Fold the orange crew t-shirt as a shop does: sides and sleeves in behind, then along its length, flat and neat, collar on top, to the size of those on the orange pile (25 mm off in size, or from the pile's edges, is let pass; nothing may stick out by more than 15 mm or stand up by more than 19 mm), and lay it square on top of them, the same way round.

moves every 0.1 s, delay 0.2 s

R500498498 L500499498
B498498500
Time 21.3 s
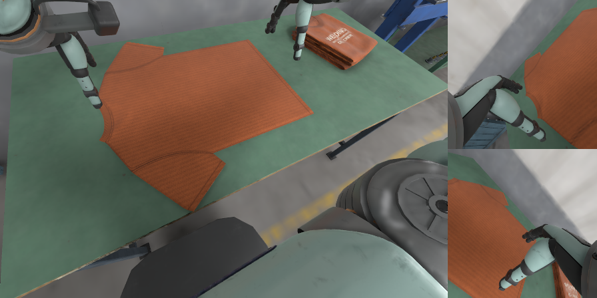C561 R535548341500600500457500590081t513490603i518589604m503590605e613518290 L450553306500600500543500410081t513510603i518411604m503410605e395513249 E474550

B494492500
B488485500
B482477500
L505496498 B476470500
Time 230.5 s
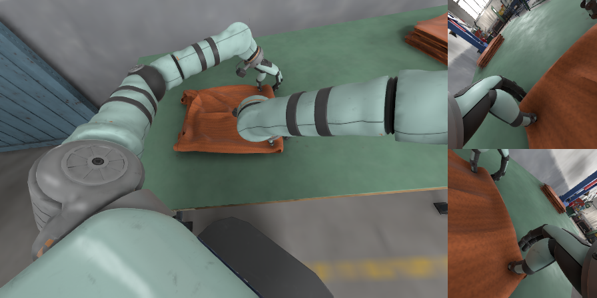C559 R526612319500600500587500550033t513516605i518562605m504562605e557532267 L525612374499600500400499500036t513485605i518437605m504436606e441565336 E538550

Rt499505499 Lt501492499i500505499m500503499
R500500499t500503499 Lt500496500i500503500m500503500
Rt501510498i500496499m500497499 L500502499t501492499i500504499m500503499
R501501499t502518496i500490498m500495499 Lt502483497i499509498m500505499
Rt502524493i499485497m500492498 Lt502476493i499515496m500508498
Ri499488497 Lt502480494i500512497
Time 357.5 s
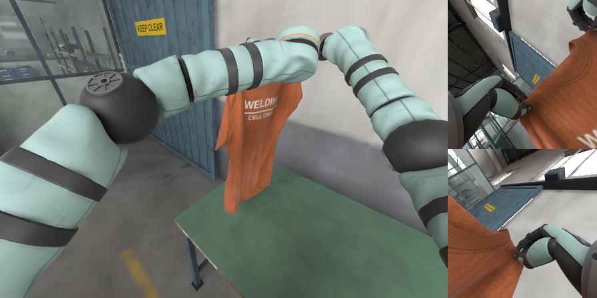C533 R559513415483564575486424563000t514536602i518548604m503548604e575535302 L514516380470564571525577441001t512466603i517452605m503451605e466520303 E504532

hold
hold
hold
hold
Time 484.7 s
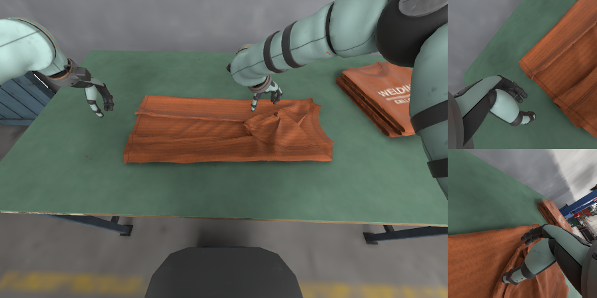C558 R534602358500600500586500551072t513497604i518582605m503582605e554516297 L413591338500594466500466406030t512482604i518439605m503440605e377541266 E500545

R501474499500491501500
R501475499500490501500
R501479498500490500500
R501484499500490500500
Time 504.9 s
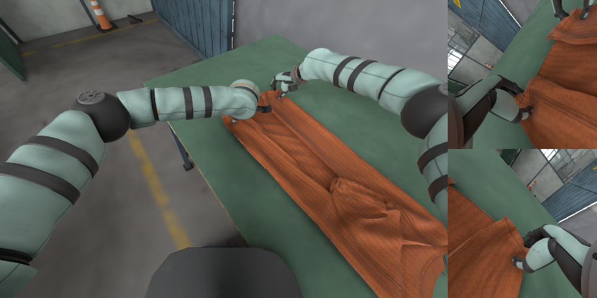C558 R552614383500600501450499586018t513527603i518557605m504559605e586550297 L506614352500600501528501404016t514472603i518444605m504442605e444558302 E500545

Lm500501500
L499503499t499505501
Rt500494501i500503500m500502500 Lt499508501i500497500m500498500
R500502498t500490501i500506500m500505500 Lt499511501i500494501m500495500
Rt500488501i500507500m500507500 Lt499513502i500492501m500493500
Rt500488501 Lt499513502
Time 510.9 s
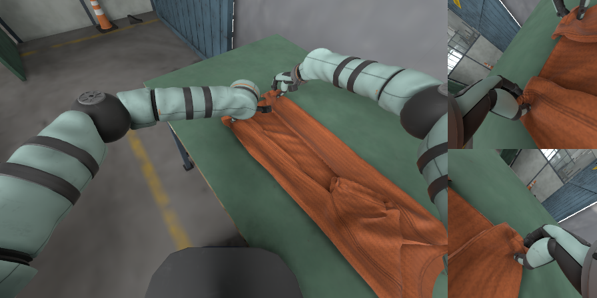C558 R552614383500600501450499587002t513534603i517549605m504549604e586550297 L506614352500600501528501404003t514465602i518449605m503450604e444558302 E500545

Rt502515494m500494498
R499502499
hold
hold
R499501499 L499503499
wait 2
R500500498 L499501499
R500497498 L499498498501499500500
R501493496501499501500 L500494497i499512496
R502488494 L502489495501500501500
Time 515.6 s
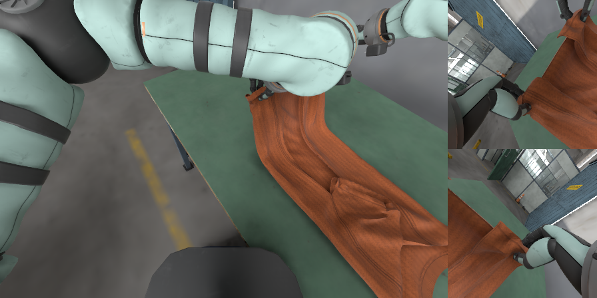C558 R568567359492598515449483585002t513534603i518549605m503548605e617522267 L521567327496599514528514405003t514465602i518450605m504450605e455521298 E500545

R502488493502500501500 L503489493502500500500
R501491495502500501500 L501492494
R501495496 L500495496501500500500
R500497498501500500500
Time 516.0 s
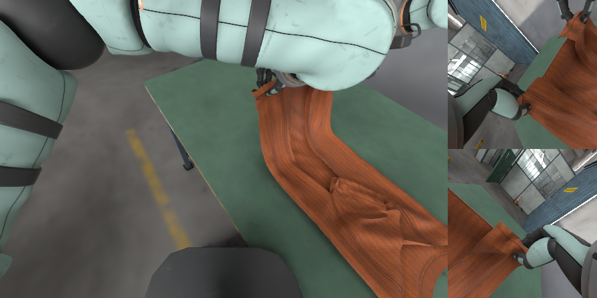C558 R570561356490598518450480584002t513534603i518549605m503548605e619521263 L523561324495599516528517405003t514465602i518450605m504450605e457517296 E500545

hold
hold
hold
hold
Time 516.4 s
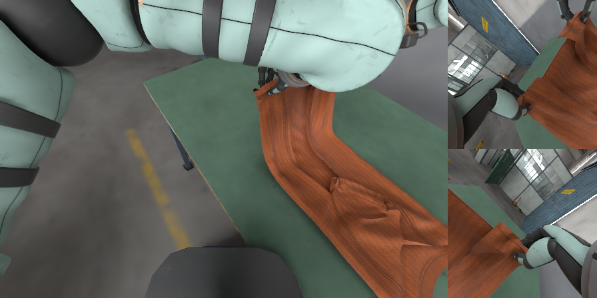C558 R570561356490598519450479584002t513534603i518549605m503548605e619521262 L523561324495598517528517406003t514465602i518450605m504450605e457516296 E500545

hold
R499499499
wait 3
B499500500
B495496500
B486490500
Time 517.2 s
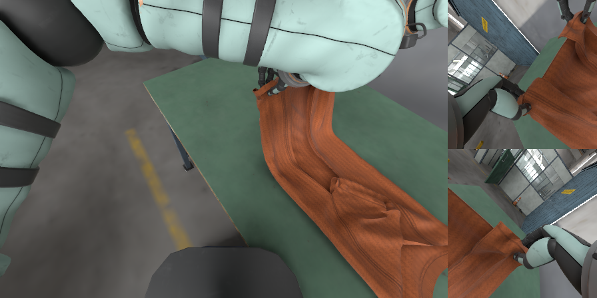C558 R570561356490598519450479584002t513534603i518549605m503548605e619521262 L523561324495598517528517406003t514465602i518450605m504450605e457516295 E500545

B476483501
R502496494 B466476501
B459471500
B453467500
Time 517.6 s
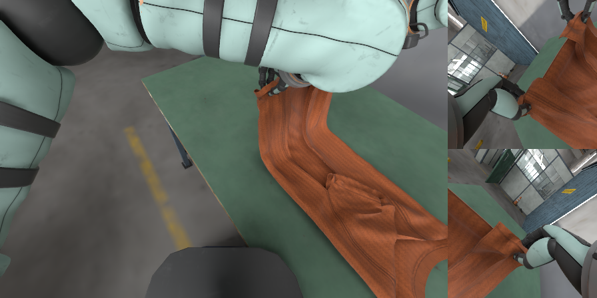C559 R571561355490598518450479584002t513534603i518549605m503548605e623521258 L524561323496599516528517406003t514465602i518450605m504450605e460515291 E500545

B450465501
B448464501
B449464500
B451465500
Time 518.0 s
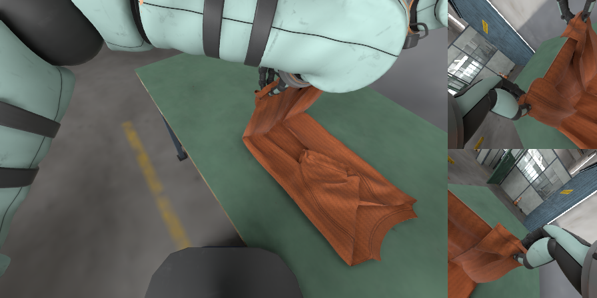C558 R570561356490598519450479584002t513534603i518549605m503548605e619521263 L524561323495598517528517406003t514465602i518450605m504450605e457516296 E500545

L499498499 B457469501
B463474501
B471480500
B480486500
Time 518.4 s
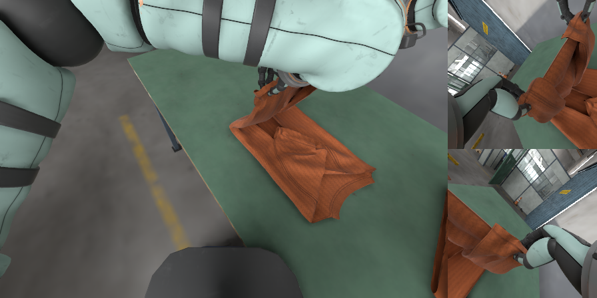C558 R570561356489598519450478584002t513534603i518549605m503548605e620522262 L523561324495598517528518406003t514465602i518450605m504450605e457517295 E500545

B490493500
hold
hold
hold
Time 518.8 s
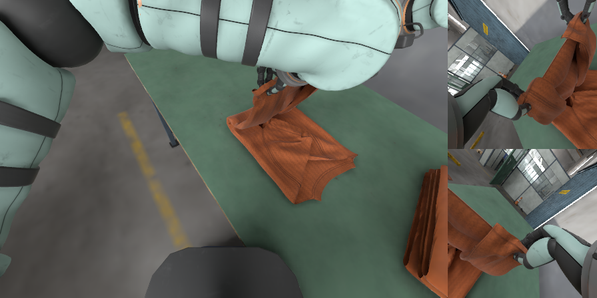C558 R569561357490598519450478584002t513534603i518549605m503548605e618522265 L523561324495598517528518406003t514465602i518450605m504450605e456517297 E500545

hold
hold
hold
hold
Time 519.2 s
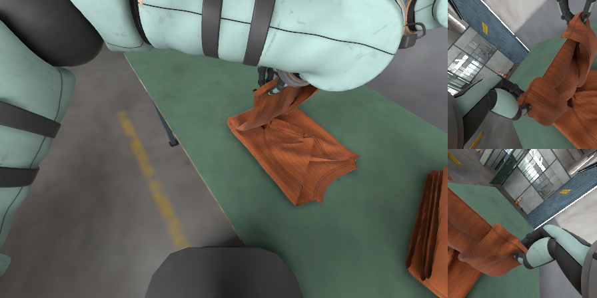C558 R570561356490598519450479584002t513534603i518549605m503548605e620521262 L524561323495598517528517406003t514465602i518450605m504450605e457516296 E500545

hold
hold
hold
hold
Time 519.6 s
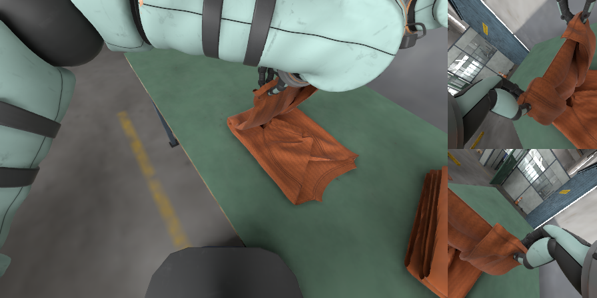C558 R570561356490598519450479584002t513534603i518549605m503548605e619521263 L523561324495598517528517406003t514465602i518450605m504450605e457516296 E500545

hold
hold
hold
hold
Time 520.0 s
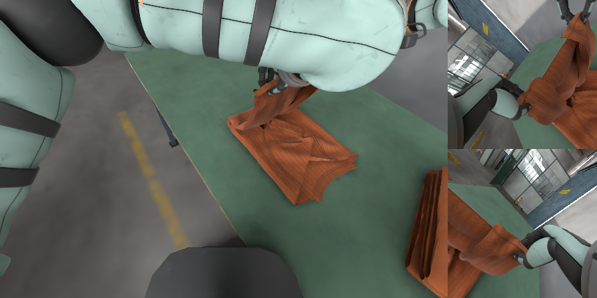C558 R570561356490598519450479584002t513534603i518549605m503548605e619521263 L523561324495598517528517406003t514465602i518450605m504450605e457516296 E500545

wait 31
R498498500 L498498500 B499499500
R497498501 L497498501 B498499500
R497498501 L497498501 B497498500
R496498502 L496498502 B496497500
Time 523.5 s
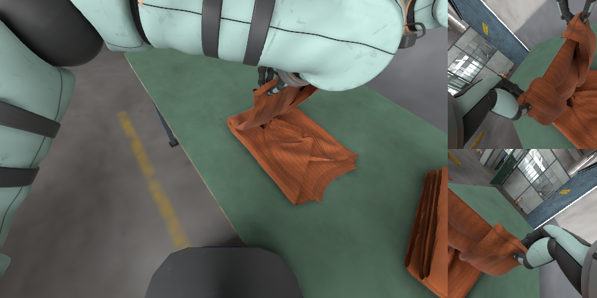C558 R570561356490598519450479584002t513534603i518549605m503548605e619521263 L523561324495599517528517406003t514465602i518450605m504450605e457516296 E500545

R495498504 L495499504 B494496500
R495498505 L495499505 B493496499
R494498506 L494498505 B493495499
R493497507 L493498507 B492494500
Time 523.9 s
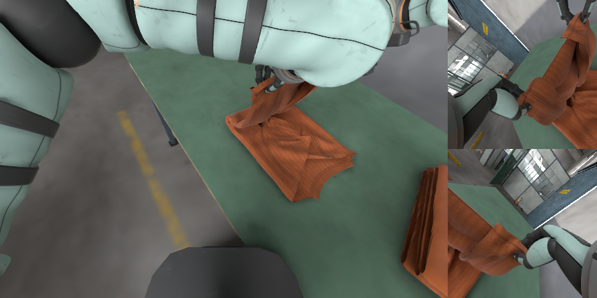C558 R568561359490598519450479584002t513534603i518549605m503548605e618521266 L521561327495598517528517406003t514465602i518450605m504450605e455517297 E500545

R492498508 L492499508 B491494500
R492498508 L492498508 B490494500
R491498508 L492498509 B490493500
R491497509 L491498509 B489492499
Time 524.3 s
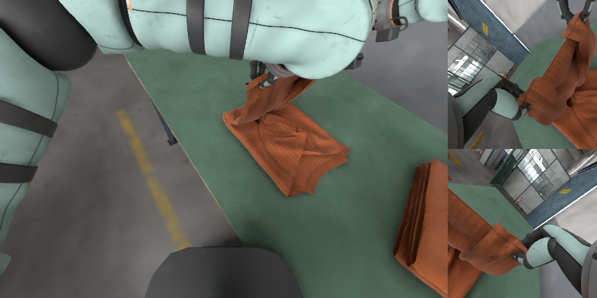C558 R565561362490598518450479584002t513534603i518549605m503548605e615522269 L519561330495599517528517406003t514465602i518450605m504450605e452519297 E500545

R491498511 L491498510 B488492499
R491498511 L491498511 B487492500
R490498511 L489499511 B487491500
R489498512 L489498511e493512504 B487491499
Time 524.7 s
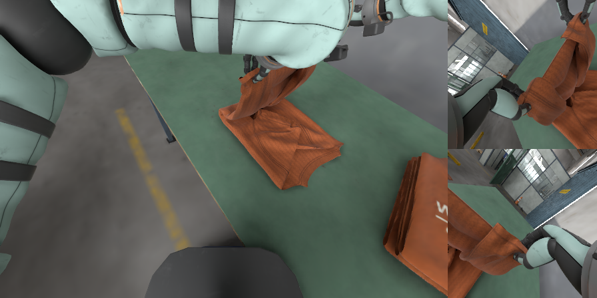C558 R562561367490598518450479584002t513534603i518549605m503548605e611522274 L515561335495599516528517406003t514465602i518450605m504450605e449521299 E500545

R489498512 L490498512 B487491499
R489498512 L490499513 B486490500
R489498512 L489499512 B486490500
R490498511 L490498511 B486491499
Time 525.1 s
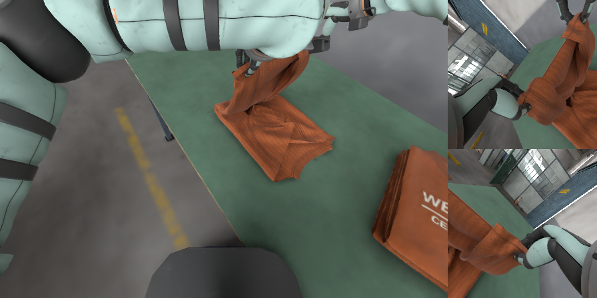C558 R558561374490598518450479584002t513534603i518549605m503548605e606523280 L511561341495599516528517406003t514465602i518450605m504450605e446525300 E500545

R489498512 L489498512 B486491499
R489498512 L489498512 B487491500
R490498512 L490498511 B487491500
R490499512 L490499511 B487491499
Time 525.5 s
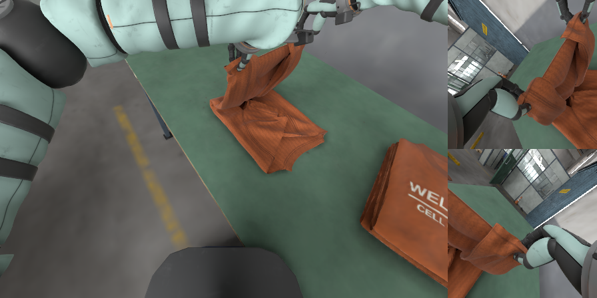C558 R553561380490598519450479584002t513534603i518549605m503548605e600525286 L507561348495599517528517406003t514465602i518450605m504450605e442527301 E500545

R490498510 L490499510 B488491499
R491497509 L491498510 B488492500
R491498510 L491498510 B488492500
R491498509 L490498509 B489493499
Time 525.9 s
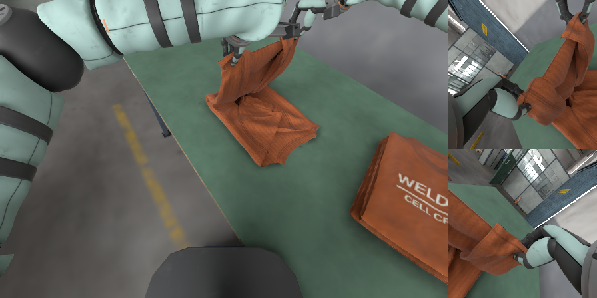C558 R550561385490598518450479584002t513534603i518549605m503548605e594526290 L503561353495599516528517406003t514465602i518450605m504450605e440529301 E500545

R492498508 L491498508 B490493499
R492499508 L493498508 B491494500
R493499507 L494499507 B492494500
R494498505 L494499506 B492495500
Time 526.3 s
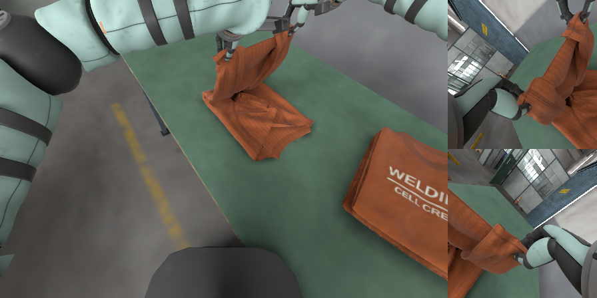C558 R546561390490598519450479584002t513534603i518549605m503548605e588528294 L500561357495599517528517406003t514465602i518450605m504450605e438531301 E500545

R494498504 L494498505 B493495500
R495497503 L495498503 B494496500
R496498503 L496498502500499500500 B496497500
R497499502 L496499502 B497498500
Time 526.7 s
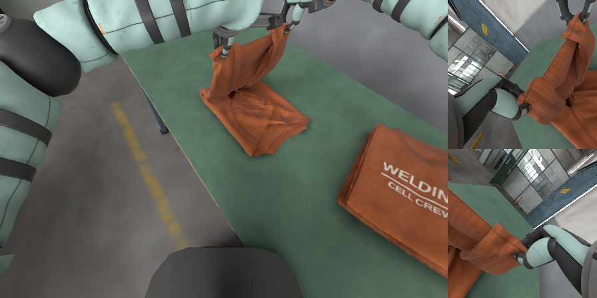C558 R544561392490598519450479584002t513534603i518549605m503548605e584529296 L498561360495598517528517406003t514465602i518450605m504450605e438531301 E500545

R497499501 L497499502 B498498500
hold
hold
L499498498
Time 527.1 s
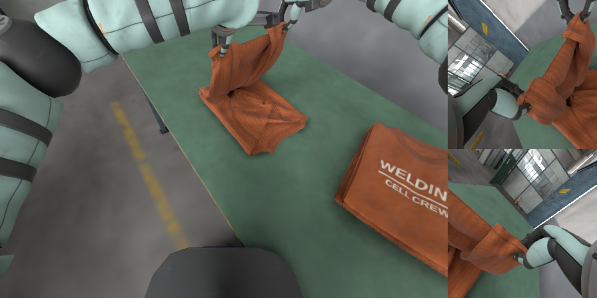C558 R544561394490598519450479584002t513534603i518549605m503548605e582529296 L497561361495599516529517406003t514465602i518450605m504450605e438531301 E500545

R499498498500499500500
hold
hold
hold
